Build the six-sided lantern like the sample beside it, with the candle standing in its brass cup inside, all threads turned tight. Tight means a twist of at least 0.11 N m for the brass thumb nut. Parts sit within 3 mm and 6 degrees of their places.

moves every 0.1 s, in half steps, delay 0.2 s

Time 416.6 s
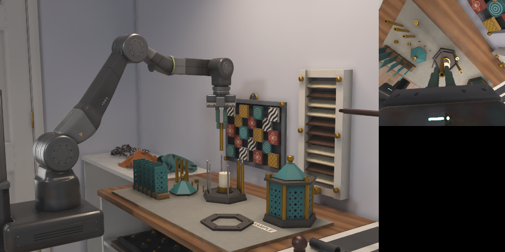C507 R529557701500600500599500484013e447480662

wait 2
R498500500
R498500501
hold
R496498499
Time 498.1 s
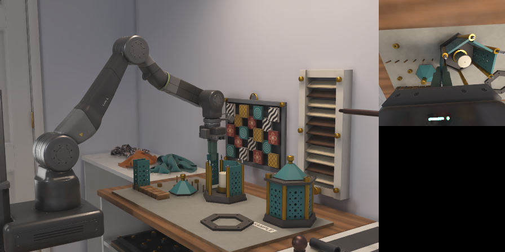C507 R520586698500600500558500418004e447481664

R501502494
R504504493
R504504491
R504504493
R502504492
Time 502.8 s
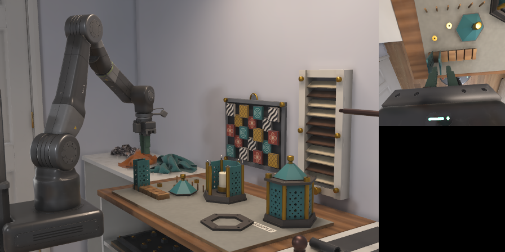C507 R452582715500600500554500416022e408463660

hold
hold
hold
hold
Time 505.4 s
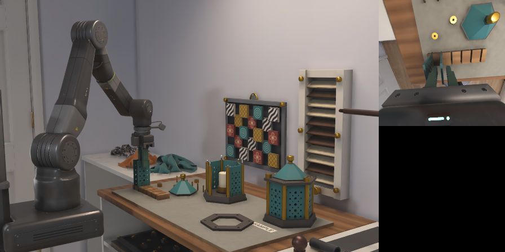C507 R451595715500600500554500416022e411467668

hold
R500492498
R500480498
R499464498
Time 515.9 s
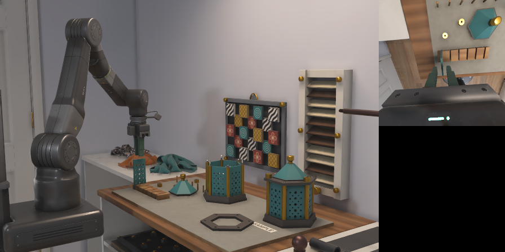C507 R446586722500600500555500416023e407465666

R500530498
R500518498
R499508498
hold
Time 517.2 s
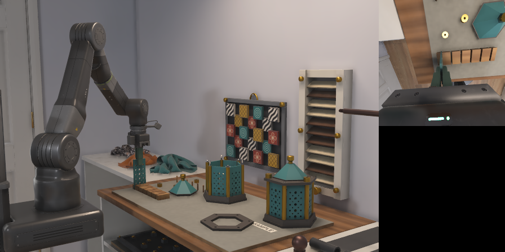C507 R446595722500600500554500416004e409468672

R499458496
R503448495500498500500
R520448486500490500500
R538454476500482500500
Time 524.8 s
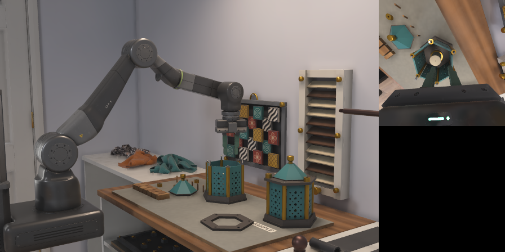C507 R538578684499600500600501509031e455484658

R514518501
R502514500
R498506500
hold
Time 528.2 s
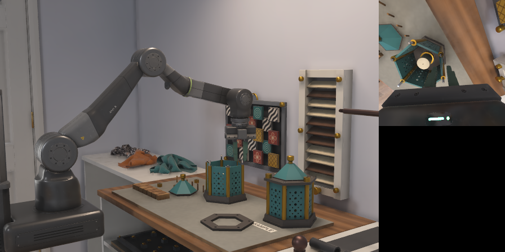C507 R545583684500600500600500508035e462492659

R460494417500526500500
R455514410500528500500
R455528410500528502500
R457534412500526502500
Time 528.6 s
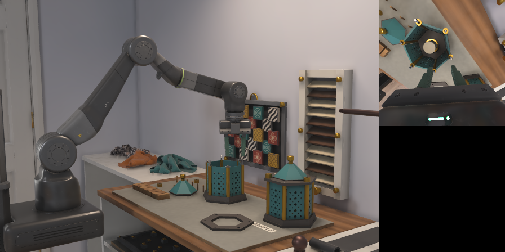C507 R538578669501600500600499492046e456482651

R458540414498526500500
R458544414498526500500
R458546416500526500500
R458550416500526500500
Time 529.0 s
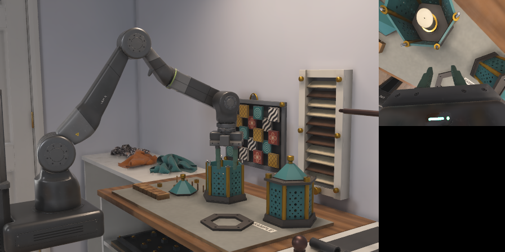C507 R529587649500600500596500472046e452477643

R459552419500524500500
R462552423500524500500
R467552431498522500500
R470550442498518500500
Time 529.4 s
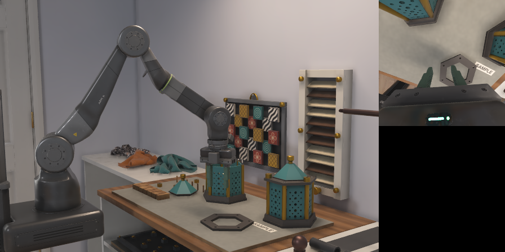C507 R520598631500600501589500454046e453475635

R477544460500512500500
R486538474500508500500
R493528488
R497520497
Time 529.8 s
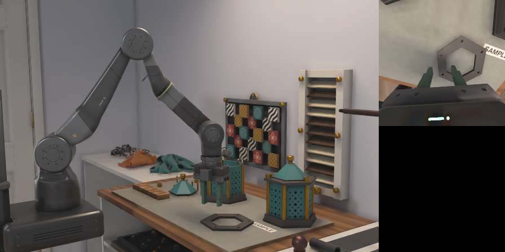C507 R515609620500600500583500444046e457478630

hold
R498500501
hold
hold
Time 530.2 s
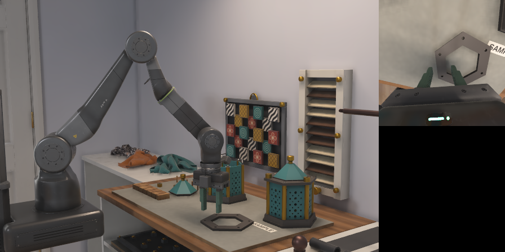C507 R514613619500600500582500443046e460480629

hold
hold
hold
hold
hold
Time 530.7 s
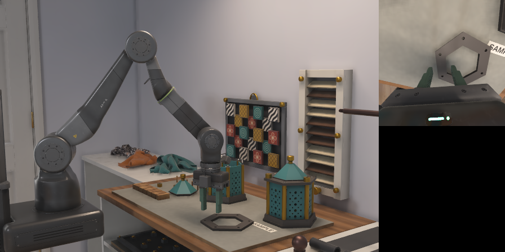C507 R514613619500600500582500443046e460480629

R496508499
R496516501
R496524501
R498526501
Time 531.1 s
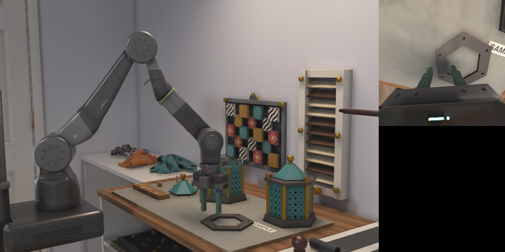C507 R514614619500600500582500443046e460480629

R498520500
R498512500
hold
R498500501
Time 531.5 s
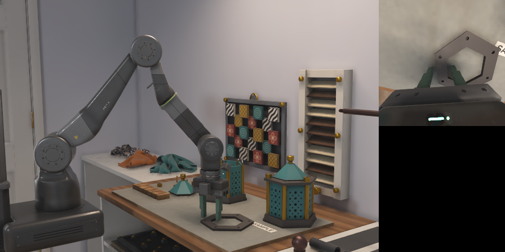C507 R514619619500600500582500443046e463483630

hold
hold
R498498500500500500473
hold
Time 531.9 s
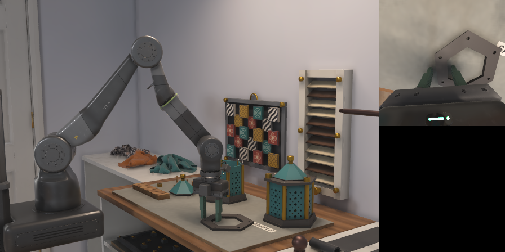C507 R514620619500600500582500443046e464484630

hold
hold
R498496501
R498486501
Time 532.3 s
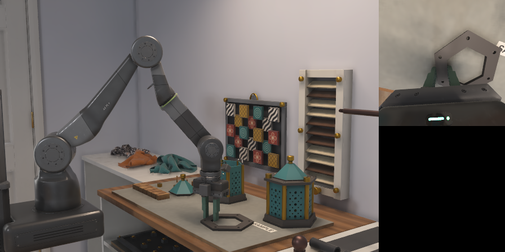C507 R514620619500600500582500443027e464484630

R498470501
R499446506
R499424512
R502410527498504500500
R505408542498506500500
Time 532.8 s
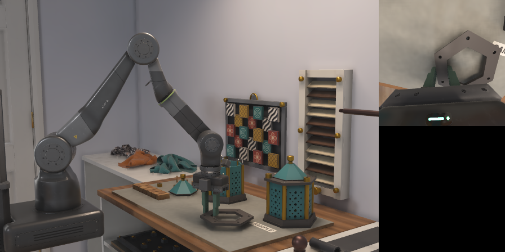C507 R514614619500600500582500443027e460480630

R507416557500506500500
R508424570500508498500
R509434578500510498500
R509442584500510500500
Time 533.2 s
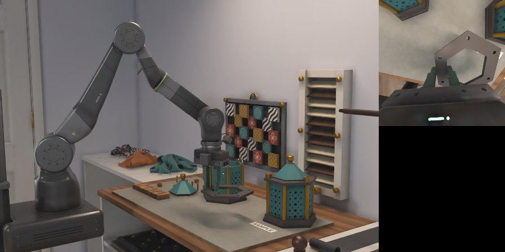C507 R516595628500600500580500440027e449472632

R512452591500510500500
R513458593500510498500
R513466595500512498500
R512470597500512500500
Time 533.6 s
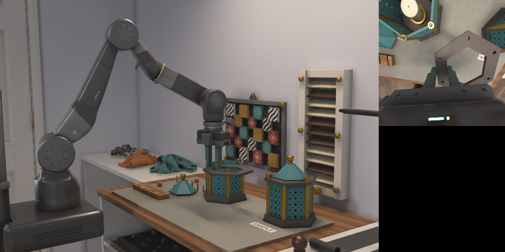C507 R518582647500600499575500434027e443470639

R512476597500512500500
R512480597500512498500
R512484599500512498500
R512488597502512500500
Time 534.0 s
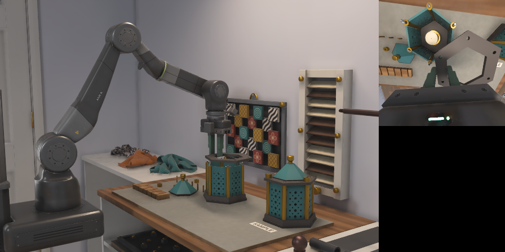C507 R522576668500600499568500427027e443472648

R512494589502510500500
R511498576500508498500
R507506557500506498500
R504512538500504498500
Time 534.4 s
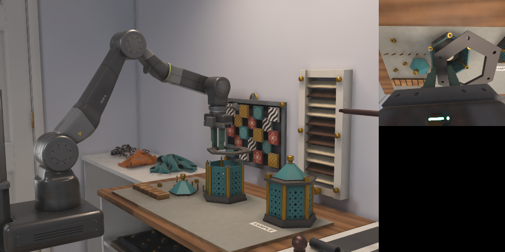C507 R525574690499600500562500421027e446478658

R500514516
R499514504
hold
R499500498
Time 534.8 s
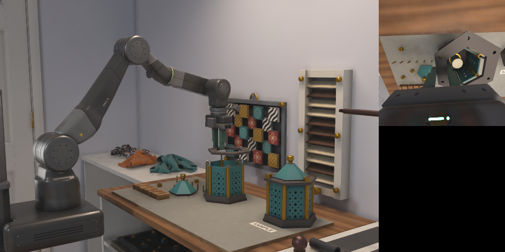C507 R526576699500600500559500419027e448481663

hold
hold
R491500494498502500500
R482502488
R477506482500502500500
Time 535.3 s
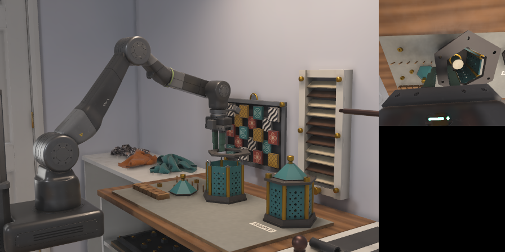C507 R526578699500600500559500419027e449482663

R477510482
R486514489
R495514497
R498514500
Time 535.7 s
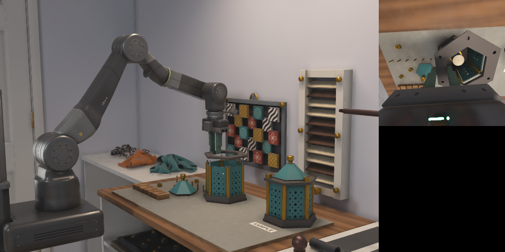C507 R522580696500600500558500418027e446479662

R498512500
R499512498
R499514498
R499512498
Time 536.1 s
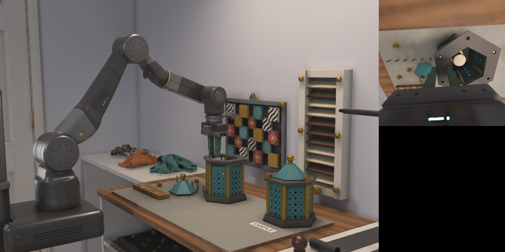C507 R522583696500600500558500418027e447480662

R498508500
hold
hold
hold
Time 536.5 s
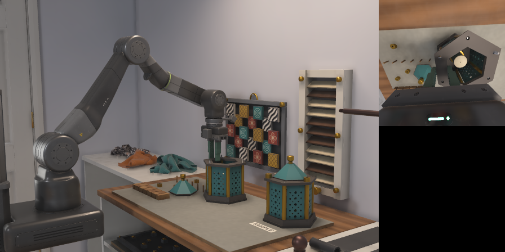C507 R522586695500600500558500418027e448481663

R499500498500500500511
hold
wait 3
R498498500
R498492500
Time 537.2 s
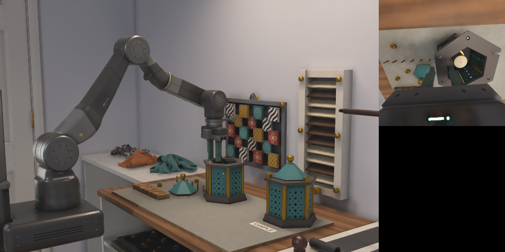C507 R522586695500600500558500418038e448481663

R498480500
R491474504500494500500
R476472515500482500500
R456480529500464500500
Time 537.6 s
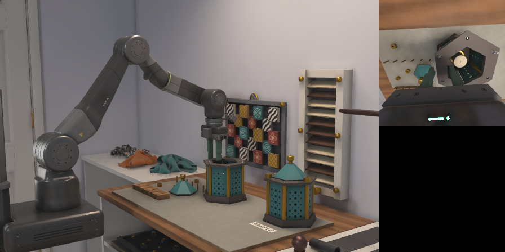C507 R522585695500600500558500418038e448481663

R435492542500446500500
R423506550500436500500
R418516553500434500500
R420528553500434500500
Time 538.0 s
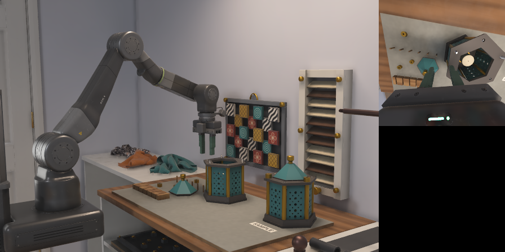C507 R513581702500600500577500436038e441477664

R423538550500436500500
R430548545500442500500
R437560541500448500500
R449568533502458500500
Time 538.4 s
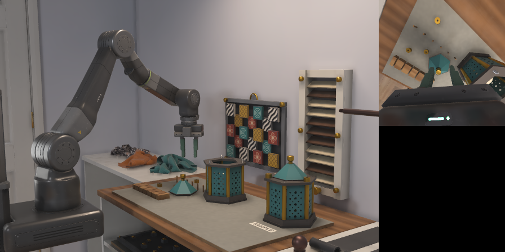C507 R495587714500600499598500482038e433476670

R464570522502470500500
R479564512500482500500
R489552504500492500500
R496538499
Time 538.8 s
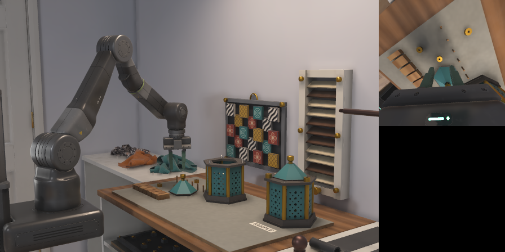C507 R484602721500600500599500514038e432480678

R499524498
R500512498
hold
hold
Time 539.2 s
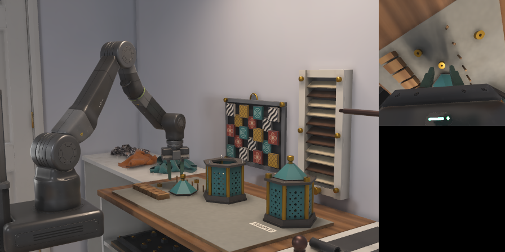C507 R483611722500600500598500518038e434484682

R499498498
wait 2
R499506498500492500500
R499514496500484500500
R499526496500484500500
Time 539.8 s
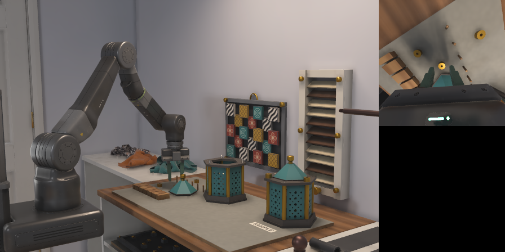C507 R483612722500600500598500518038e434485683

R499534498500488500500
R500528498
R500518498502498500500
hold
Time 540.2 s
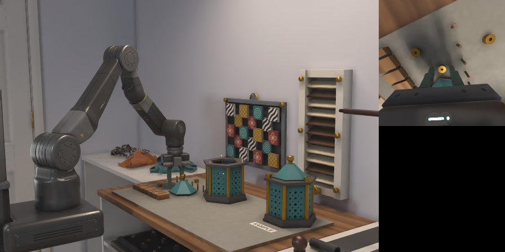C507 R483618722500600499596500529038e436488685

R499500498500500500500
R498498500
hold
R499498498500500500474
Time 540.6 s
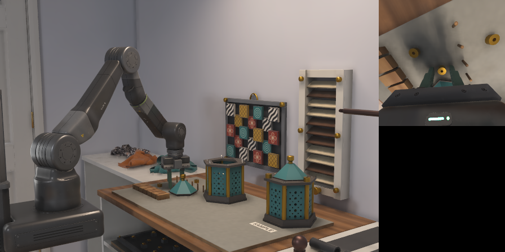C507 R483620722500600500596500529038e437489686

hold
R500498498
hold
hold
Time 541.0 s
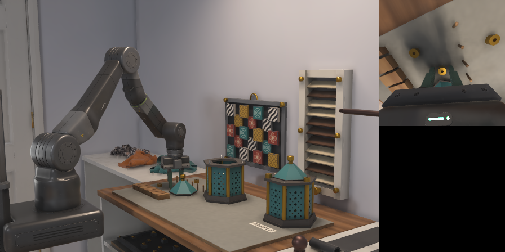C507 R483620722500600500596500529024e437489686

hold
R499496498
R499488498500500500490
R499472498
R503448497500498500500
R508428494500494500500
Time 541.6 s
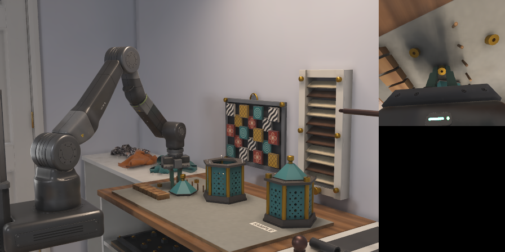C507 R483619722500600500596500529019e436489686

R518416484500486500500
R531414472500478500500
R546420461500472500500
R557430456500466500500
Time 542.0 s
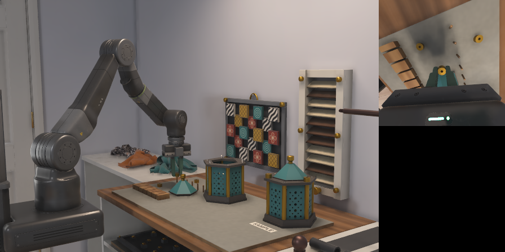C507 R485605720500600500594500534019e433481679

R563440451500460500500
R567446450500456500500
R570452446500454500500
R573458443500454500500
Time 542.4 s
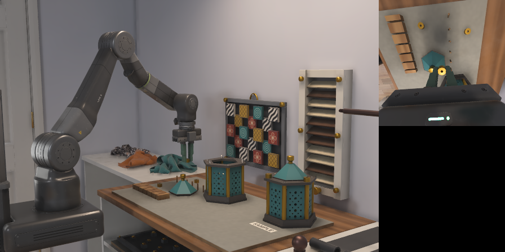C507 R497589711500600500582500557019e435476669

R573464441500452500500
R573468443499450498500
R575472442499450498500
R575476442500450500500
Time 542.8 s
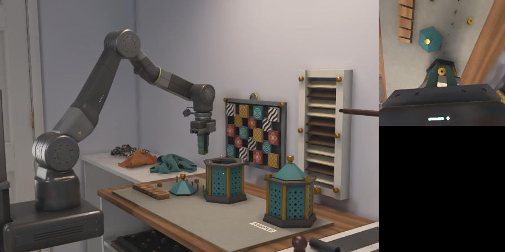C507 R513580699499600500557500582019e441476662

R577482442500450500500
R575486443500450500500
R566492448500456500500
R556498455500462498500
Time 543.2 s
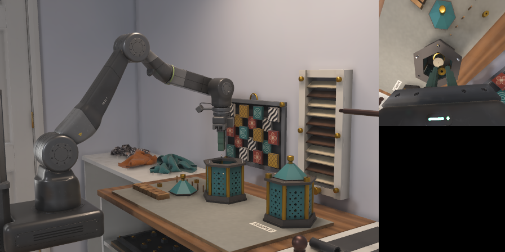C507 R530575686500600500522500598019e450480657

R538508470500472498500
R523518481500484500500
R511520490500492500500
R502514499
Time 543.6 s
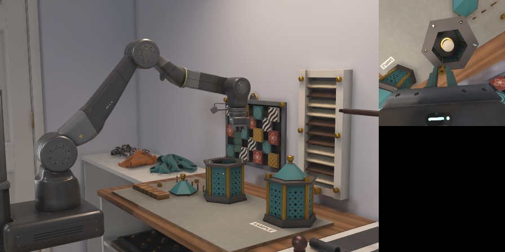C507 R543575677500600500493500600019e458485654

R498506501
hold
hold
hold
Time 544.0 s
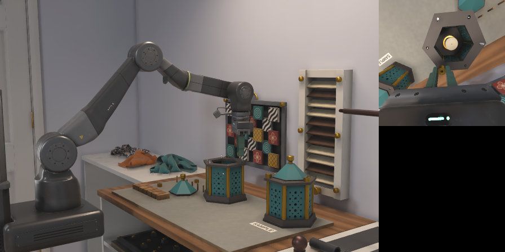C507 R545578676500600500490500599019e460487654

R504504501
R510510502
R510516502
R504518501
R498514500
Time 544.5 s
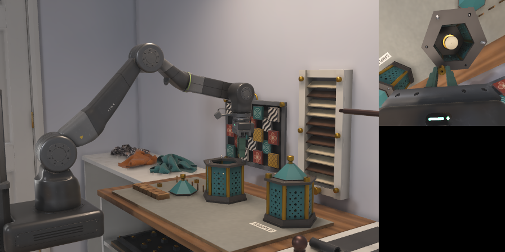C507 R546580676500600500490500599019e462489655

R496510499500508498500
R498506500500548498500
R499502498500588500500
R499500498500606502500
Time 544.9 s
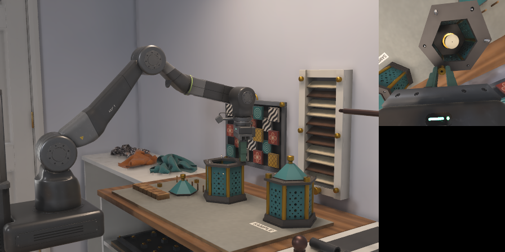C507 R546583676500600500492500600019e463490655

R497500497500610500500
R497500497500612500500
R497500497500612500500
R496500499500612500500
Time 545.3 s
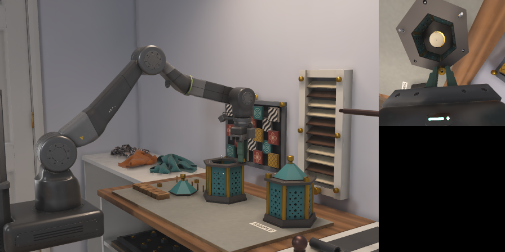C507 R546583676500600500562500579019e463490655

R496500499500610500500
R496500499500610500500
R496500499500612500500
R496500499500612500500
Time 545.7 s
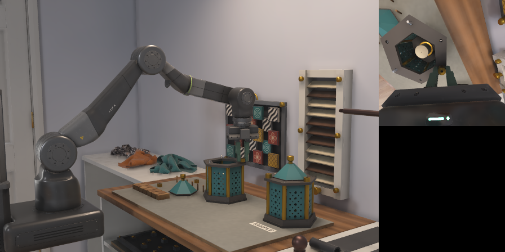C507 R546583676500600500600500506019e463490655

R496500499500610500500
R496500499500610500500
R496500499500612500500
R496500499500612500500
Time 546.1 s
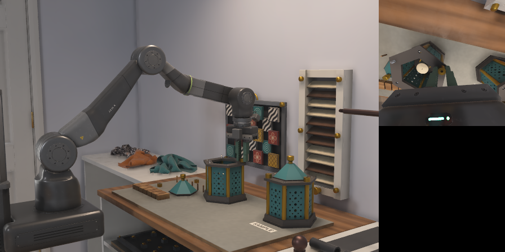C507 R546583676500600500570500429019e463490655

R496500501500610500500
R496500501500610500500
R496500501500612500500
R496500501500612500500
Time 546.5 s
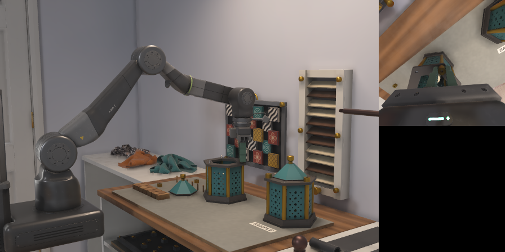C507 R546583676500600500494500400019e463490655

R496500501500612500500
R498500501500610500500
R498500501500610500500
R498500500500612500500
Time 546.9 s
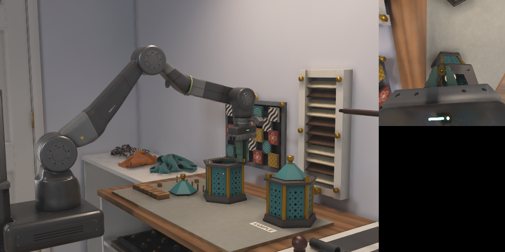C507 R546584676500600500421500439019e463490655

R498500500500612500500
R498500500500610500500
R498500500500602500500
R498500500498564500500
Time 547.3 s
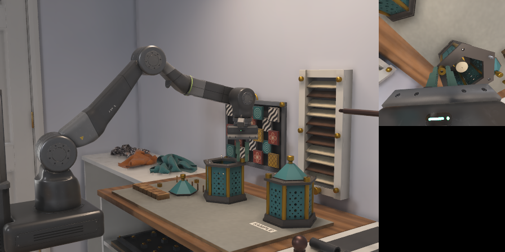C507 R546584676500600500402500519019e463490655

R498500500498524500500
R498500501500504500500
hold
R498500500500500500510
